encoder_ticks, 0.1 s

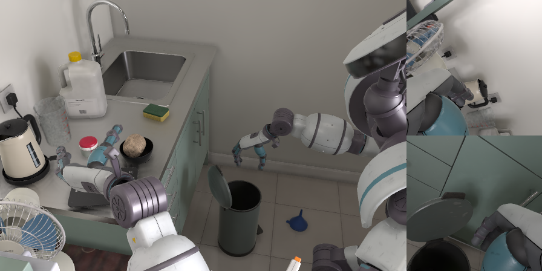R joints 5 28 24 122 32 -64 6, 460 -490 517, -5 1 -100, 99 -16 -5, 72, tips 21 12 153, 30 104 155, 6 105 155. L joints 74 44 -25 121 50 -50 123, 797 107 1040, 34 -94 0, -87 -32 38, 119, tips 21 13 152, 30 -130 154, 6 -130 154. Torso joints 278. Camera 392 726 1599, 17 -77 -61, -98 -21 0
2107,2365,2320,3434,2413,1323,2119,72,21,12,153,30,104,155,6,105,155,2895,2547,1761,3421,2613,1479,3446,119,21,13,152,30,-130,154,6,-130,154,278

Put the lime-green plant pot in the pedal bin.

2086,2358,2349,3466,2416,1330,2126,73,22,11,153,30,104,155,6,105,155,2895,2547,1760,3421,2612,1478,3447,119,21,13,152,30,-130,154,6,-130,154,278
